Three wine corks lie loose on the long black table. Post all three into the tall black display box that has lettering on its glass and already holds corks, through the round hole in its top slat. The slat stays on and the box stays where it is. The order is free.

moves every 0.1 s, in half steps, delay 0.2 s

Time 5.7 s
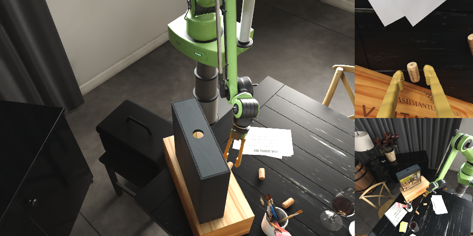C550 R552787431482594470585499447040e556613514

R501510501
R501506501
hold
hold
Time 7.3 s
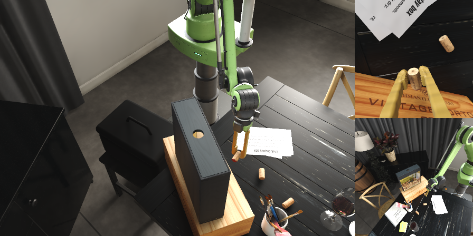C550 R559774432496597477576488436021e553603523

R533394497507520469500
R529392496507520469500
R522392491507520469500
R518392490507520469500
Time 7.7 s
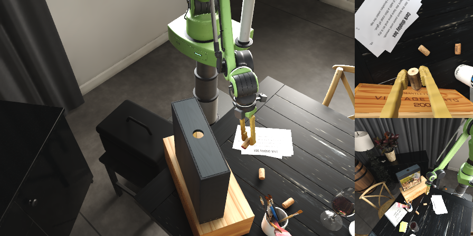C550 R567748432517597483560476424021e549590539

R512392486507520469500
R505390485510522469500
R500390482510522469500
R493394477509522471500
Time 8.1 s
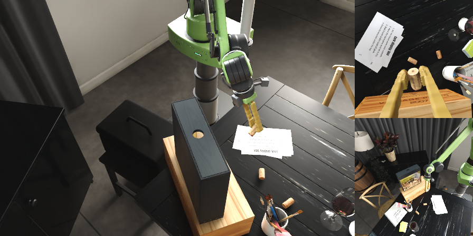C550 R570724429536592485541470414021e544583551

R484396474509524471500
R476398473509524471500
R468402470507522469500
R462406467507522469500
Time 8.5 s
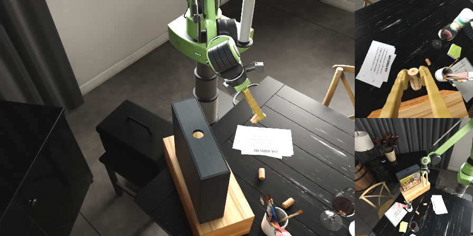C550 R568701424552584485520471406021e540580559

R452412462509524471500
R445418460509524471500
R437426457506524471500
R429434454506524471500
